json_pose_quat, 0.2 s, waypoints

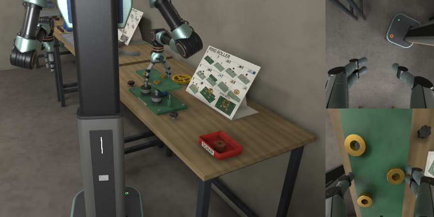R 218 -306 996, 0 -1 -100, 37 -93 1, 114, tips 0 -67 146, 12 64 147, -12 64 147. L 284 271 1041, 0 0 -100, -95 -33 0, 55, tips 0 37 145, 12 -35 147, -12 -36 147. Base. Camera -1536 -80 1687, 88 -13 -45, -13 -99 3
{"right": {"position": [0.218, -0.306, 0.996], "rotation": [0.003, 0.982, 0.188, 0.000], "gripper": 0.114, "thumb": [0.000, -0.067, 0.146], "index": [0.012, 0.064, 0.147], "middle": [-0.012, 0.064, 0.147]}, "left": {"position": [0.284, 0.271, 1.041], "rotation": [0.001, -0.814, 0.580, -0.001], "gripper": 0.055, "thumb": [0.000, 0.037, 0.145], "index": [0.012, -0.035, 0.147], "middle": [-0.012, -0.036, 0.147]}, "base": [0.000, 0.000, 0.000]}

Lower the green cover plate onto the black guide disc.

{"right": {"position": [0.218, -0.305, 0.991], "gripper": 0.099, "thumb": [0.000, -0.037, 0.148], "index": [0.012, 0.041, 0.149], "middle": [-0.012, 0.040, 0.149]}, "left": {"gripper": 0.056, "thumb": [0.000, 0.038, 0.145], "index": [0.012, -0.036, 0.147]}}
